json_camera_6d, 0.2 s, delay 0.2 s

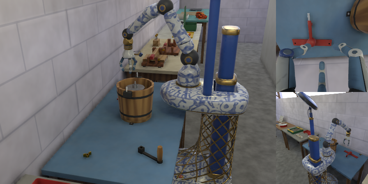R -63 -155 1889, 2 92 39, -74 28 -61, 68, tips 0 -42 146, 36 21 147, -36 21 146. Base. Camera 814, -2 -92 -40
{"arm": {"position": [-0.063, -0.155, 1.889], "rotation": [0.674, 0.275, -0.686, -0.738, 0.279, -0.614], "gripper": 0.068, "thumb": [0.000, -0.042, 0.146], "index": [0.036, 0.021, 0.147], "middle": [-0.036, 0.021, 0.146]}, "base": [0.000, 0.000, 0.000]}

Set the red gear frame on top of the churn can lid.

{"arm": {"position": [-0.073, -0.115, 1.977], "rotation": [0.661, 0.287, -0.693, -0.750, 0.271, -0.603], "gripper": 0.068, "thumb": [0.000, -0.042, 0.146], "index": [0.036, 0.021, 0.147], "middle": [-0.036, 0.021, 0.146]}, "base": [0.000, 0.000, 0.000]}
